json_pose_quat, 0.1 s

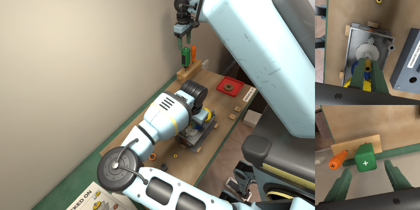R 657 -300 262, 0 0 -100, 0 100 0, 64. L 381 44 138, 1 0 -100, 100 -1 1, 13. Base. Camera 210 320 706, 51 -37 -78, -74 -65 -17
{"right": {"position": [0.657, -0.300, 0.262], "rotation": [0.000, -0.002, -1.000, 0.000], "gripper": 0.064}, "left": {"position": [0.381, 0.044, 0.138], "rotation": [0.001, 0.709, 0.705, 0.003], "gripper": 0.013}, "base": [0.000, 0.000, 0.000]}

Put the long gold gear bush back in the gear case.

{"left": {"position": [0.381, 0.044, 0.133], "rotation": [0.001, 0.709, 0.706, 0.002], "gripper": 0.000}}
